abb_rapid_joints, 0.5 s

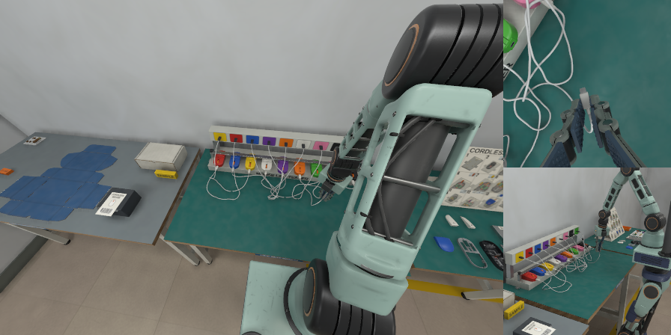R joints 9 30 -5 127 -8 14 34, 430 -121 119, 13 -11 -99, -64 -76 0, 11. Torso joints 437. Base. Camera -4 146 770, 64 9 -76, 14 -99 0
MoveAbsJ [9.2,30.3,-5.2,127.5,-7.9,13.8,34.1], vmax, fine, tool0;
g_MoveTo 10.8;
Set_torso [437.3];
Set_base [0.0,0.0,0.0];

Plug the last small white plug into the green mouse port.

MoveAbsJ [26.9,37.5,15.9,110.1,-17.4,25.0,4.6], vmax, fine, tool0;
g_MoveTo 5.9;
Set_base [0.2,0.0,0.0];
